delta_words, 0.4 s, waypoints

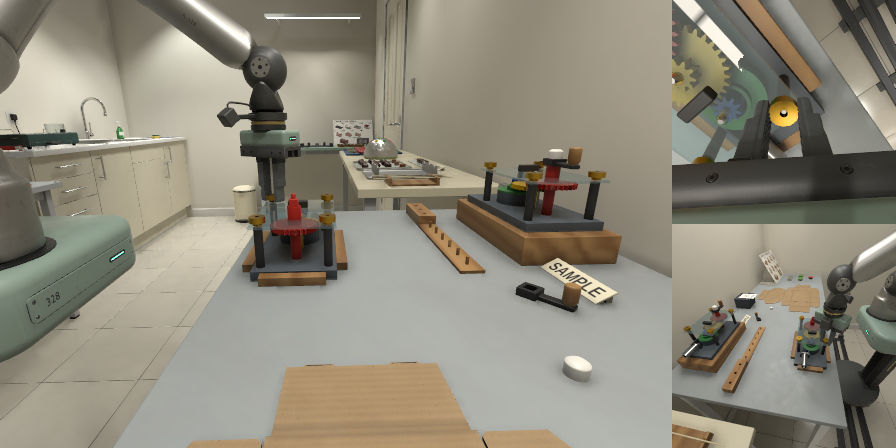R -124 131 667, 0 100 0, -84 0 54, 22. Base. Camera 1029, 0 28 96, 100 1 0

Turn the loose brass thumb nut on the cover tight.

R down 1 near 2 ccw 51 open 11
